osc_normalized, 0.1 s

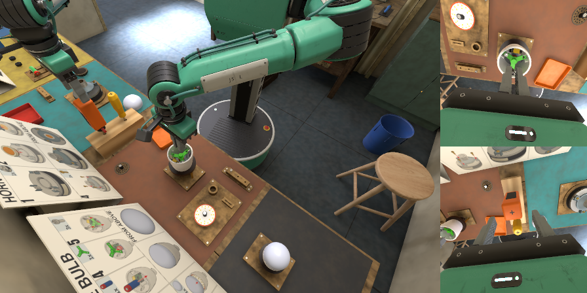R 717 -257 256, 0 1 -100, -25 -97 -1, 70. L 698 46 170, 0 0 -100, -26 -97 0, 8. Base. Camera 958 278 657, -52 -21 -83, -43 90 3

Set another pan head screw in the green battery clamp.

[0.000, 0.000, 0.000, 0.000, 0.000, 0.000, -0.27, 0.003, -0.005, -0.019, 0.000, 0.000, 0.000, 1.00, 0.000, 0.000, 0.000]
